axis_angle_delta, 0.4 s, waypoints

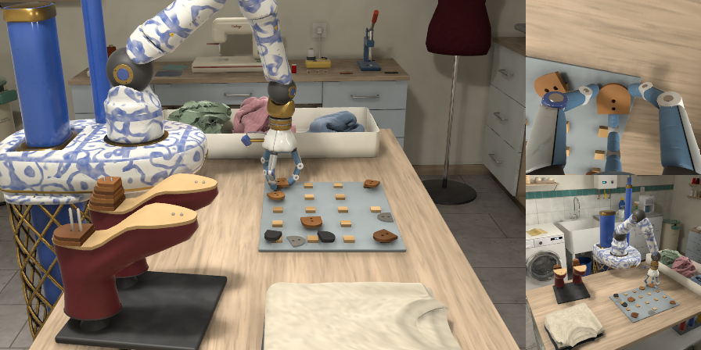R 412 93 26, -5 -1 -100, 34 94 -3, 49, tips 0 -32 147, 28 16 147, -29 17 147. Base. Camera 424 -1460 637, -3 93 -36, 100 3 -2

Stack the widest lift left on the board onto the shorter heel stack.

position: 0.0 0.0 0.5; gripper: 3.1; thumb: 0.0 1.3 -0.5; index: -1.7 -1.0 -0.7; middle: 1.7 -1.0 -0.7
